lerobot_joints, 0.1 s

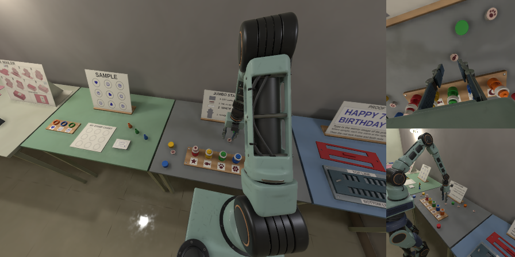R joints -16 46 -16 113 29 26 -22, 473 22 66, 0 0 -100, 1 -100 0, 44. Torso joints 407. Base. Camera -8 149 773, 57 11 -81, 19 -98 0
{"j1.pos": -16.5, "j2.pos": 45.7, "j3.pos": -16.5, "j4.pos": 112.8, "j5.pos": 28.5, "j6.pos": 25.6, "j7.pos": -21.7, "grip.pos": 32, "t1.pos": 406.5, "forward.pos": 0.0, "left.pos": 0.0, "turn_left.pos": 0.0}

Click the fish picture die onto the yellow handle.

{"j1.pos": -13.8, "j2.pos": 48.0, "j3.pos": -15.6, "j4.pos": 110.7, "j5.pos": 28.6, "j6.pos": 24.7, "j7.pos": -23.4, "grip.pos": 32, "t1.pos": 406.5, "forward.pos": -0.1, "left.pos": 0.0, "turn_left.pos": 0.0}
